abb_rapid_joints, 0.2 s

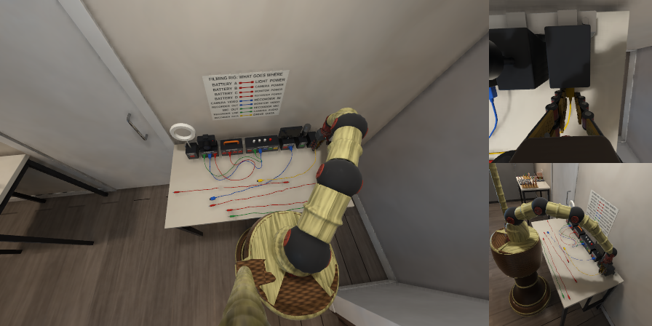R joints 33 61 23 51 1 44 -34, 661 -410 55, 1 0 -100, 1 -100 0, 17. Torso joints 378. Base. Head -6 61. Camera 43 177 1052, 48 -5 -88, -11 -99 0
MoveAbsJ [33.2,61.1,22.7,51.2,0.6,44.0,-34.0], vmax, fine, tool0;
g_MoveTo 16.6;
Set_torso [377.9];
Set_base [0.0,0.0,0.0];
Set_head [-6.2,61.0];

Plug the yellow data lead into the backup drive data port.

MoveAbsJ [33.0,61.6,22.3,50.5,1.1,43.9,-34.4], vmax, fine, tool0;
g_MoveTo 0.0;
Set_base [0.2,0.0,0.0];
